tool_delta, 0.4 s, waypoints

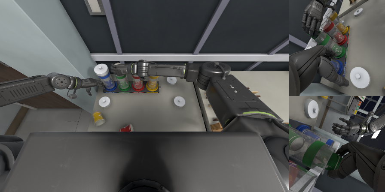R -162 457 430, -46 39 80, -87 1 -50, 47, tips 13 8 104, 18 68 105, 3 67 105, -11 63 102, -23 64 92. L -296 526 302, 0 100 0, -78 0 -62, 75, tips 13 5 104, 18 -83 105, 3 -83 105, -10 -83 102, -23 -82 89. Base. Head 0 63. Camera 648, 0 89 45, 100 0 0

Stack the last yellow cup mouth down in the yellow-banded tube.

R500500500500500500514t500494500i500508500m500508500r500514500l500513499 L500500500500500500499t500499500i500500500m500500500r500500500l500499500 B500500500 E500499
